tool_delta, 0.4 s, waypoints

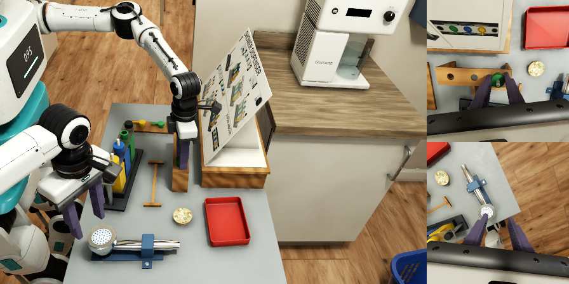R -203 625 434, 0 100 0, -52 0 -85, 50. L -22 714 730, 0 100 -1, 25 -1 -97, 32. Base. Camera 1638, 7 65 75, 100 -10 0

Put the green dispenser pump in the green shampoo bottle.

R500500500500500501500 L500500472501500501490 B500500500
